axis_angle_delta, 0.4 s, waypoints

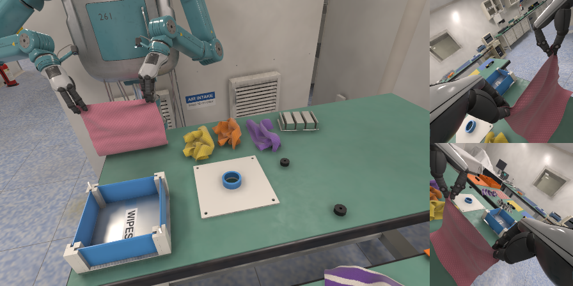R 371 -142 201, 2 19 -98, 95 31 8, 0, tips 14 41 125, 24 48 125, 3 47 125. L 367 68 201, 2 -19 -98, -95 29 -8, 0, tips 15 -39 124, 20 -50 125, 5 -47 126. Base. Camera 1102 175 503, -81 10 -57, 18 98 -8

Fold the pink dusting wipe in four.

right position: 2.5 0.0 -2.2; rotation: -0.46 -0.88 -0.09 4.7; thumb: 0.2 1.6 -0.6; index: -0.5 -1.2 -0.5; middle: 0.1 -0.6 -0.3
left position: 2.5 0.0 -2.2; rotation: 0.47 -0.88 0.04 4.6; thumb: 0.2 -1.7 -0.6; index: -0.1 1.2 -0.5; middle: 0.0 0.6 -0.3
